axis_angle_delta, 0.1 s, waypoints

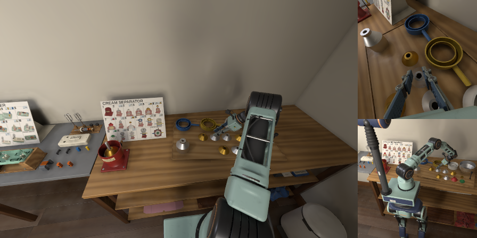R 598 -210 66, 22 55 -81, 93 -38 -1, 32. Base. Camera 3 126 761, 74 -8 -67, -11 -99 0

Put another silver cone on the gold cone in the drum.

position: 0.0 -0.1 -0.7; rotation: -0.90 -0.43 -0.03 0.7; gripper: 3.2
base: -0.1 0.0 0.0
